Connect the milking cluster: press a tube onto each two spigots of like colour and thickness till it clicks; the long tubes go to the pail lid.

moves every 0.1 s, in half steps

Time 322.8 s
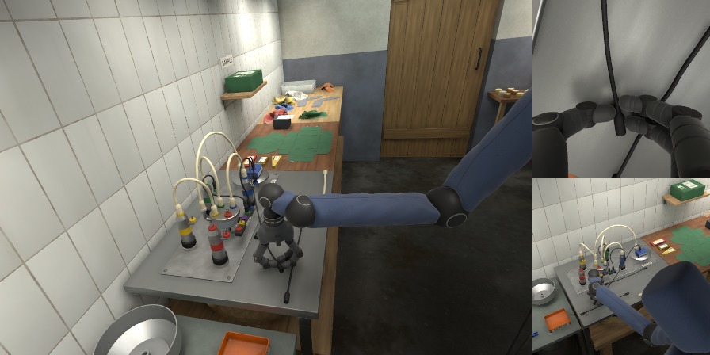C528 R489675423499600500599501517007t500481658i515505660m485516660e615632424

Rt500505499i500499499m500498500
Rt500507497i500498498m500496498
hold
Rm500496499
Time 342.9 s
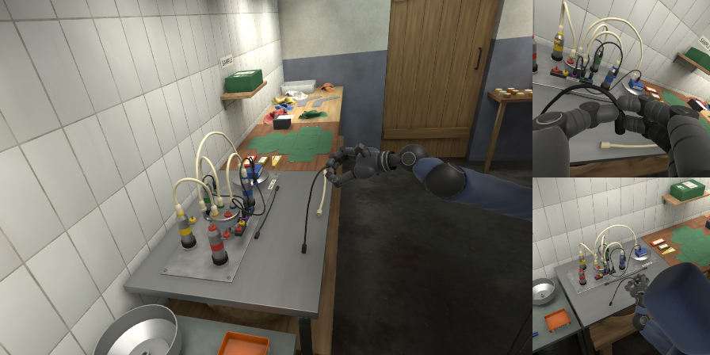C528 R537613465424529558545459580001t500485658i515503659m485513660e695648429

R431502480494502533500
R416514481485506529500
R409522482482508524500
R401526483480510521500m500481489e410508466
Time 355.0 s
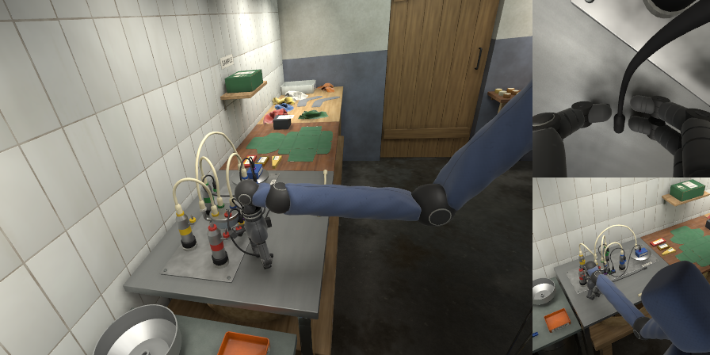C528 R476675431506600501471501596022t500476658i515520660m485520660e602625419

R503498498t500505500
R503498498t500504500i500495500m500495500
Rt500504500i500495500m500495500
Rt500503500m500495500
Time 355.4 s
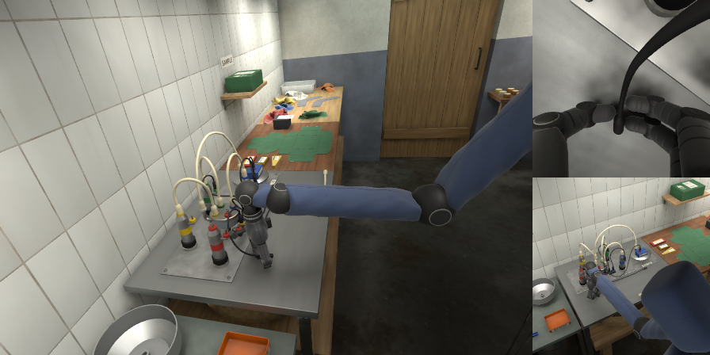C528 R477675431506600501471501596011t500481659i515514659m485515660e602625419

Rt500498500i500496501m500501500
Rt500498500i500496501
R503500498i500496501
Rt500502499i500501500m500498499
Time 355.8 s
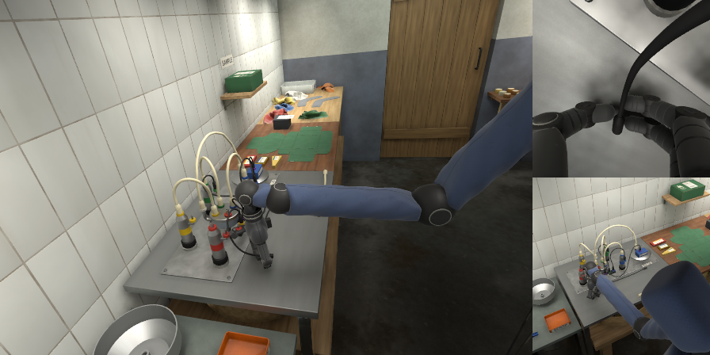C528 R477675432506600501471501596010t500480659i515509660m485516660e602625419

Rt500505498i500500499m500496498
R502498499t500506498i500499499m500495498
R502498499i500498499
Rm500495499
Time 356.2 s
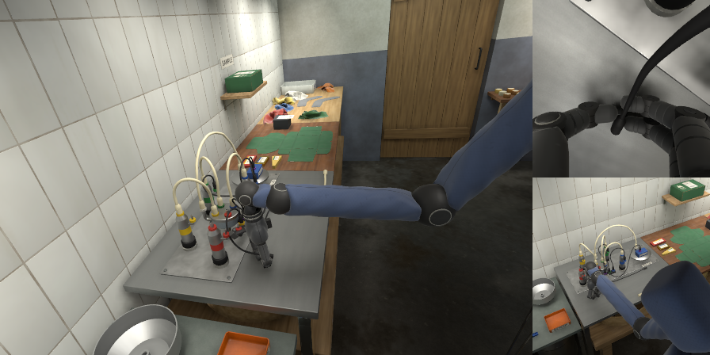C528 R477675432506600501471501596004t500484657i515508658m485514660e602625419

Rt500502500i500500501m500496499
R503498498
Rt500501500
R503500498
Rt500502499m500495498
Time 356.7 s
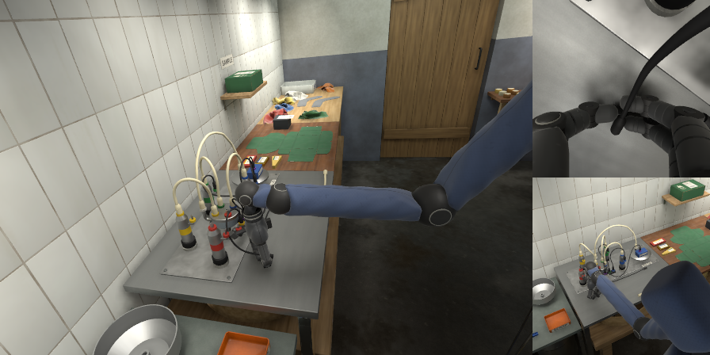C528 R477675431506600501471501596004t500484658i515507658m485514660e602625419

Ri500499500
Rt500503499m500494498
hold
Rt500504499i500499500
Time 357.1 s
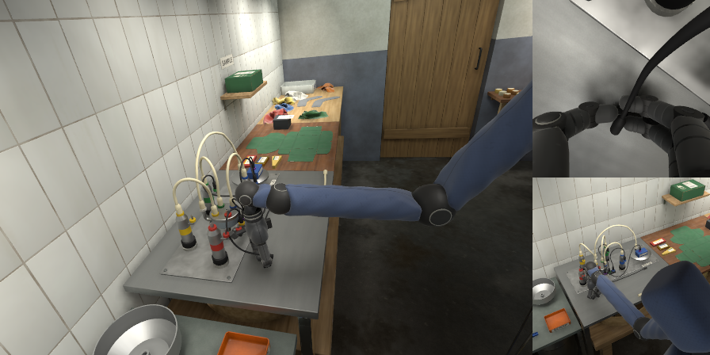C528 R477675431506600501471501596003t500484658i515507658m485513660e602625419

R502496499t500504498
R502498499t500501499i500503501m500498499
Rt500495500i500511501m500504499
Rt500491502i500516502m500509500
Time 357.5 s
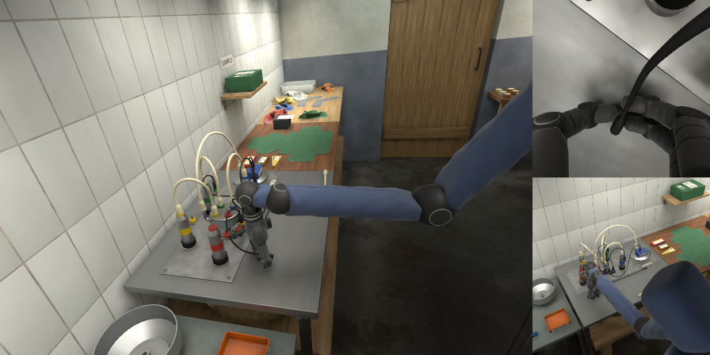C528 R477675431506600501471501596009t500482657i515511658m485515660e602625419

Rt500491502i500516502m500510500
Rt500492502i500513502
R502500496t500494502i500510502m500503500
Rt500495501
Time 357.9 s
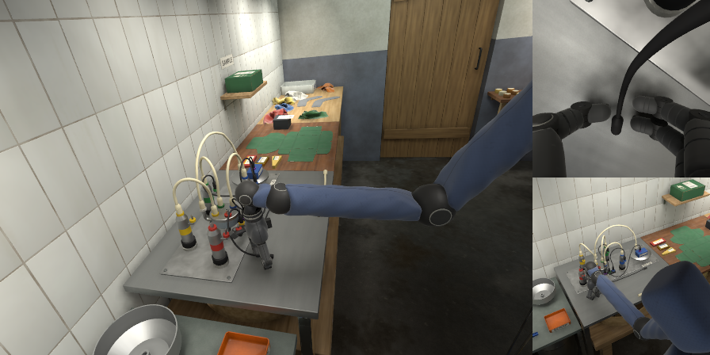C528 R477675431506600501471501596027t500474658i515524659m485524660e602625419

hold
Rt500498501
hold
Rt500502500i500502501m500499500
R503500501t500506498i500498500m500496499
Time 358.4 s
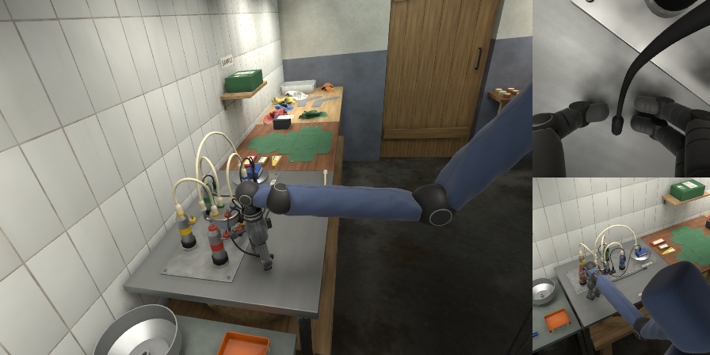C528 R477675431506600501471501596029t500473659i515525659m485524660e602625419

R503494501t500509497i500495499m500494498
R502488499t500508497i500494499m500494498
Rt500497502i500500502m500503501
Ri500502502
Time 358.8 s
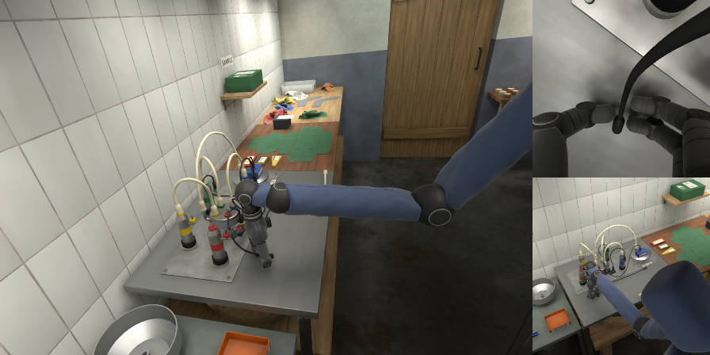C528 R476674431506600501471501596017t500480656i515521659m485519659e602625419

R503494498
hold
Rt500499500
R503494498500500504500
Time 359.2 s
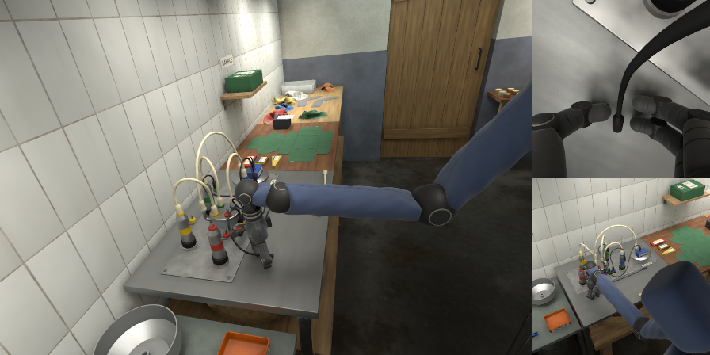C528 R477674431506600501471501596025t500475659i515523660m485523660e602625419

R506492499498504513500t500503500i500499500m500499500
R508492498496504514500t500506500i500495500m500495500
R506494499
Rt500504500i500495500m500495500
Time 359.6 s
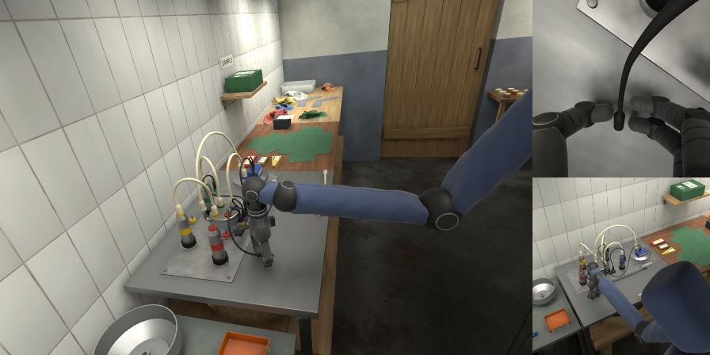C528 R477673431499600499472501596017t500480659i515520660m485520660e606628417

Rt500503500i500495500m500495500
Rt500503500i500495500m500495500
Rt500503500i500495500m500495500
Rt500499500i500495500m500500499
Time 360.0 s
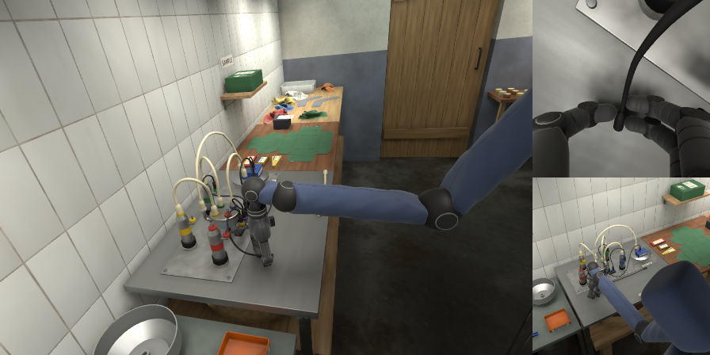C528 R477673431499600499472500596009t500483659i515514660m485515661e606628417

Ri500495500m500501500
Ri500495500
Ri500495500
Ri500495500
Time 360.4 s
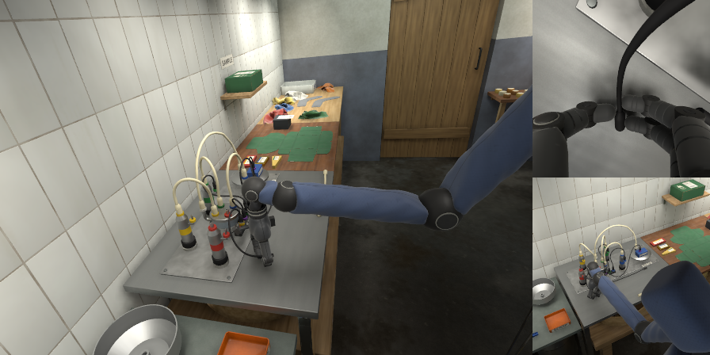C528 R477673431499600499472500596009t500481659i515509661m485516660e606628417

Ri500494500
Rt500505498i500498498m500497499
Rt500509496i500496496m500494497
Rt500509495i500496496m500493497
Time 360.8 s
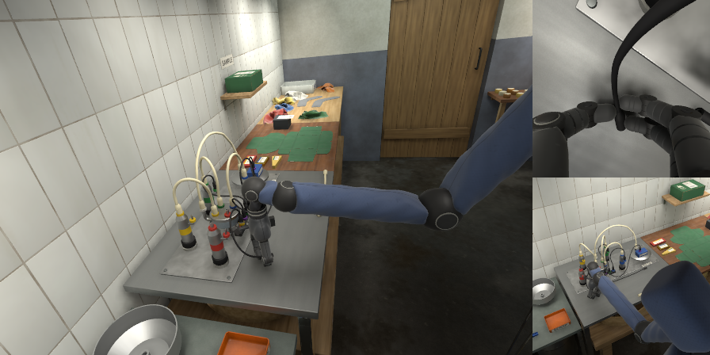C528 R477673431499600499472500596006t500483659i515506660m485515660e606628417

Rt500508496
hold
Ri500495497
Rt500508496i500494497m500493496
hold
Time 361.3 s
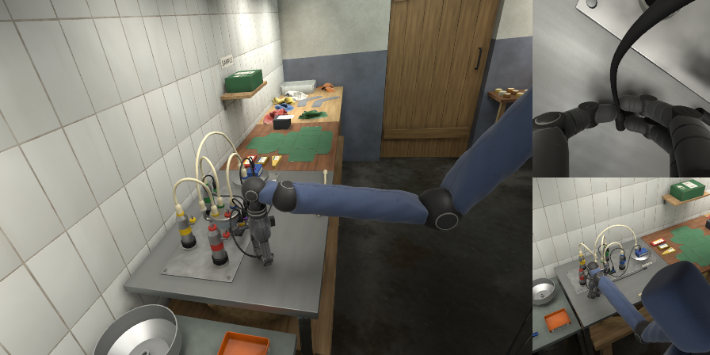C528 R477673431499600499472500596004t500484658i515506659m485515660e606628417

Rm500492496
Rt500509496
Rt500509495i500493496
Rm500491496
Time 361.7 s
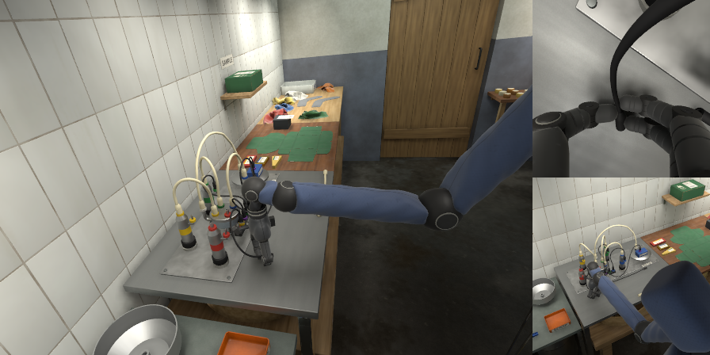C528 R477673431499600499472500596004t500484658i515506659m485515660e606628417

Rt500509495
Rt500510495i500492496
Rm500490495
R502486499502506503500t500514492i500489494m500487493
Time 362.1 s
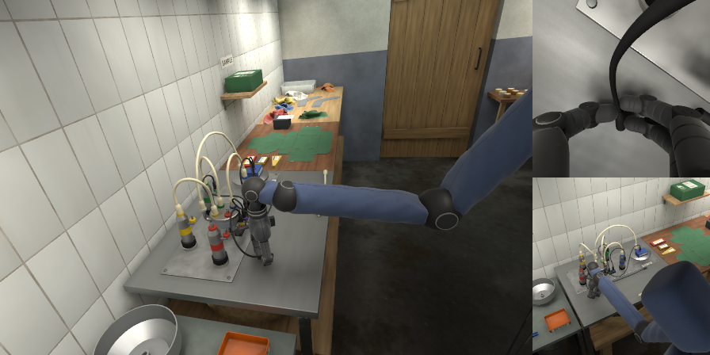C528 R477673431499600499473500596003t500484658i515506659m485515660e606628417

R502472499505512509500t500515491i500488493m500486493
R499452498509516516500t500516491i500488493
R496436500511520519500t500516490i500487493m500485492
R487424501512524521500t500516490
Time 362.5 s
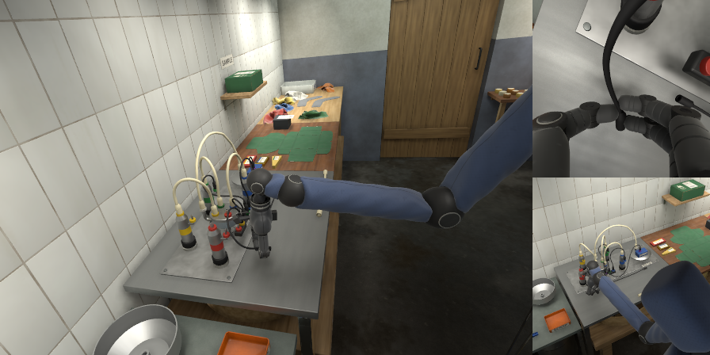C528 R476662432488599507486492599002t500485658i515505659m485515661e610630421

R478420501512526521500t500517489i500486492m500483491
R470418501512528521500t500519487i500485490m500482489
R464418502513528523500t500521487i500484490m500481489
R461424504513528523500
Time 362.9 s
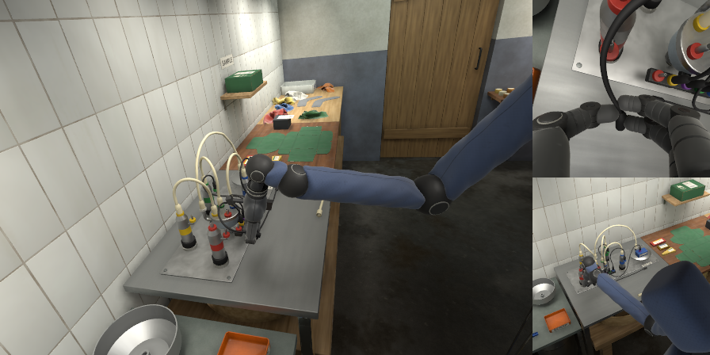C528 R468646432475595520509482598001t500486658i515504659m485515661e607627433

R456426504510528522500t500520487
R452432504510528522500i500484490m500480489
R446436506510528522500
R442442508513528523500
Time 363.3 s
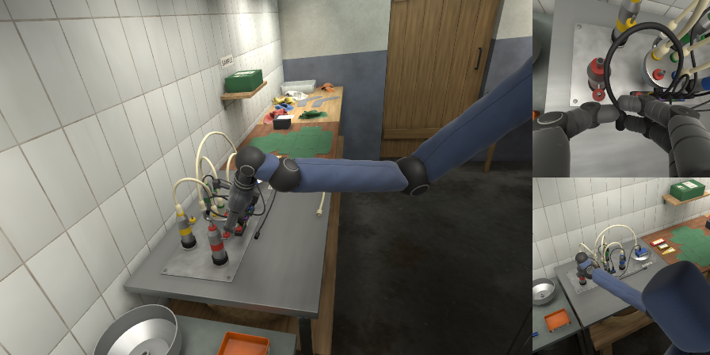C528 R457633434466588534532477592001t500486658i515504659m485515661e598616446

R440448509513528523500
R440456511511528524500
R436462513511528524500
R437468515511528524500
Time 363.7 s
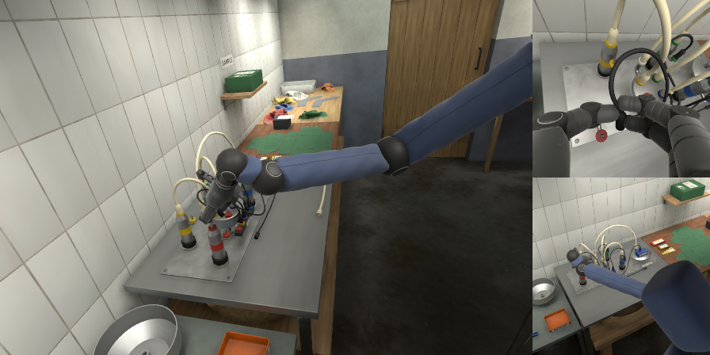C528 R443625438462578550555476580001t500486658i515504659m485515661e585601454

R436474518512528525500
R441482522512528525500
R442488524512528525500
R447494523512528525500
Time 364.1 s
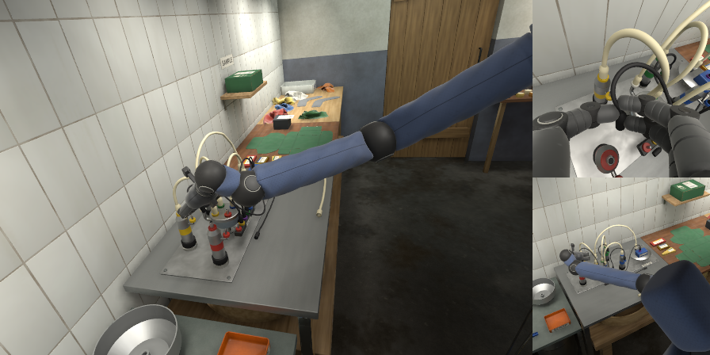C528 R431622443461567563572481566001t500486658i515504659m485515661e573587453

R450500526513528527500e451456450
R460506527514528529500e456464442
R466512526514528529500e458472427
R475514521511526528500e462480413
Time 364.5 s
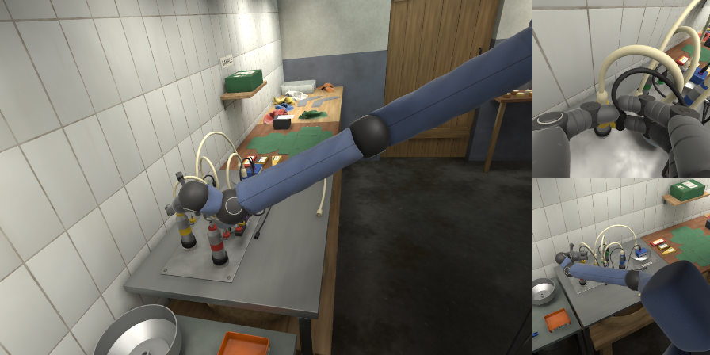C528 R420624451464551578589493545001t500486658i515504659m485515661e563578442

R485514518509524525500e468484408
R493514511510520522500e474488409
R497512506508516518500
R500510504506514515500
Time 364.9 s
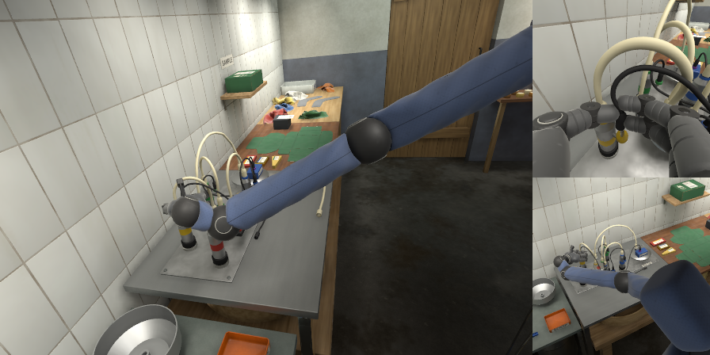C528 R417627454469541586595505532001t500486658i515504659m485515661e558575427

R503506501504510511500e485492417
R506504499504506507500
hold
hold
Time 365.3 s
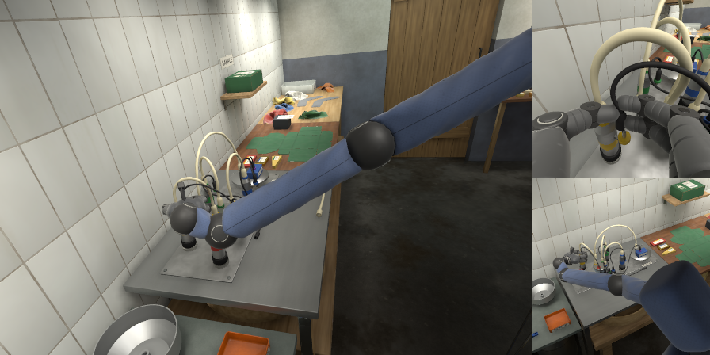C528 R417628455471538588596509528001t500486658i515504659m485515661e556574418

hold
hold
R505494497
R507492496
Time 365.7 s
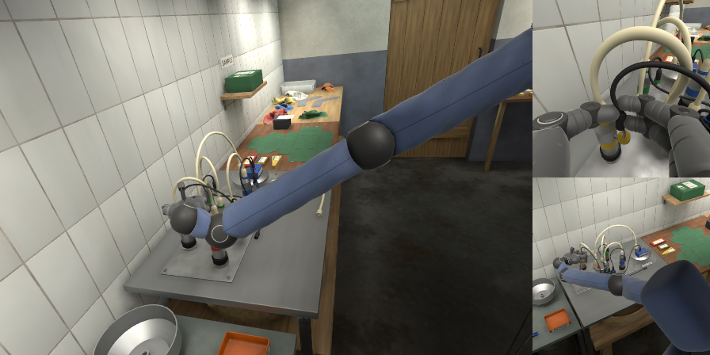C528 R417628455471538588596509528001t500486658i515503659m485515661e556574417

R508490498
hold
hold
hold
hold
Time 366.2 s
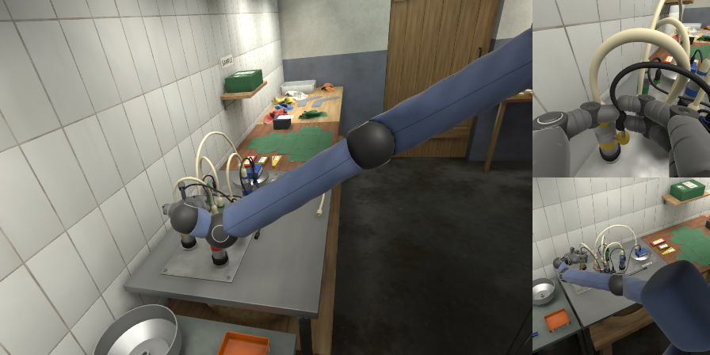C528 R417628455471538588596509528000t500486658i515503659m485515661e556574418

R505496497501498497500
R506500499502496492500
R507502501503496489500
R507502501503496489500
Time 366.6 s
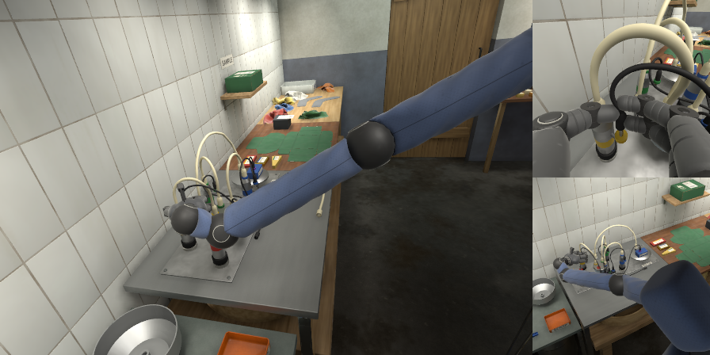C528 R417629455471538588595503530000t500486658i515503659m485515661e557575419

R506502499
R506504499501498497500
R506504499
R506504499
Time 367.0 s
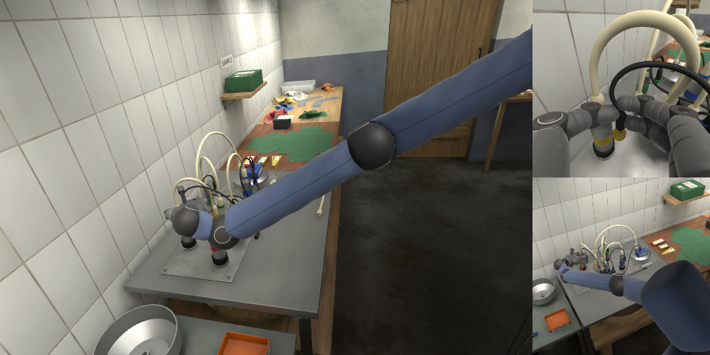C528 R418631455471538588595500531000t500486658i515503659m485515661e557576419

R506504499
R506504499
R506504499
R506508499
